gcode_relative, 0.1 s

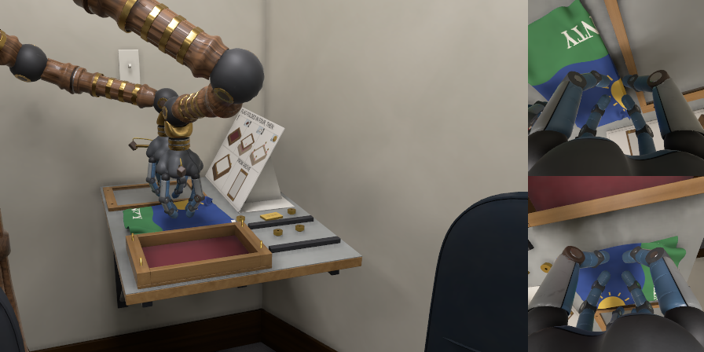R 415 -364 62, 0 0 -100, 31 95 0, 40, tips 0 -30 179, 29 0 179, 0 30 178, -29 0 179. L 561 -256 62, 0 1 -100, 50 87 1, 40, tips 0 30 179, 29 0 179, 0 -29 179, -29 0 179. Base. Camera -886 -980 587, 92 26 -29, 28 -96 1

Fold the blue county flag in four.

T1 G91 G1 X0.0 Y0.0 Z0.0 A0.0 B0.0 C0.0 S40.3
T2 G91 G1 X0.0 Y0.0 Z0.0 A0.0 B0.0 C0.0 S39.9
